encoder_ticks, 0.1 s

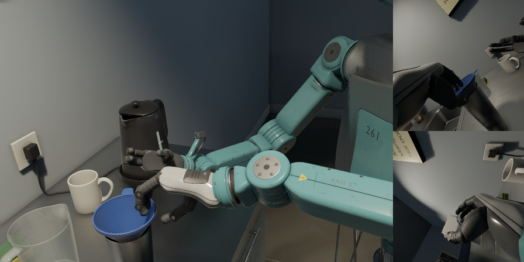R joints 33 20 -23 78 21 23 122, 640 -183 218, 36 70 62, 89 -45 0, 50, tips 15 15 124, 21 80 125, 4 79 125. L joints 92 26 -91 85 25 -28 68, 667 1 198, 49 -35 -80, -69 41 -60, 25, tips 15 -27 124, 21 -67 125, 4 -66 125. Torso joints 337. Camera 759 522 600, -29 -85 -43, -93 36 -8
2418,2270,1790,2931,2284,2314,3442,50,15,15,124,21,80,125,4,79,125,3091,2346,1017,3014,2335,1724,2821,25,15,-27,124,21,-67,125,4,-66,125,337

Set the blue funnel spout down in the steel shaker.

2418,2270,1790,2930,2283,2314,3441,50,15,14,124,21,80,125,4,79,125,3120,2397,1015,3096,2358,1691,2823,43,15,-15,124,21,-78,125,4,-79,125,338
